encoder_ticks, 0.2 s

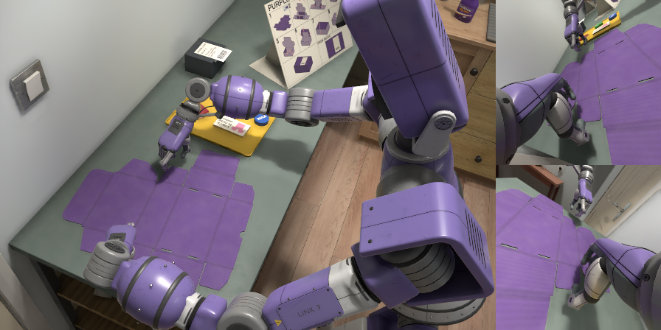R joints 62 27 -27 61 76 -74 -65, 577 -181 38, 4 10 -99, 37 92 11, 29, tips 16 16 107, 16 78 107, 6 44 74, -10 40 66. L joints 65 22 -32 59 74 -72 -63, 585 125 38, 4 -10 -99, -32 94 -11, 30, tips 16 -16 107, 16 -78 107, 6 -44 75, -10 -41 66. Torso joints 487. Base. Camera 265 602 994, 9 -66 -75, -97 -22 8
2748,2357,1744,2746,2907,1202,1314,29,16,16,107,16,78,107,6,44,74,-10,40,66,2785,2299,1687,2720,2895,1224,1332,30,16,-16,107,16,-78,107,6,-44,75,-10,-41,66,487,0,0,2048

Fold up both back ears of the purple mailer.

2753,2331,1742,2671,2906,1228,1258,29,16,17,108,16,78,108,6,44,74,-10,40,66,2789,2269,1685,2642,2894,1253,1277,30,16,-16,107,16,-78,107,6,-44,75,-10,-41,67,487,0,0,2048
